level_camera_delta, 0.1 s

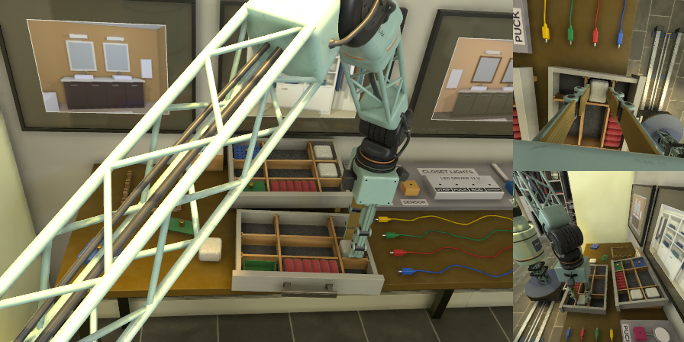R 303 803 843, 0 100 0, 3 0 -100, 46. Camera 1633, 4 58 81, 100 -7 0

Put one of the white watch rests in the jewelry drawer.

R500500500500500500515
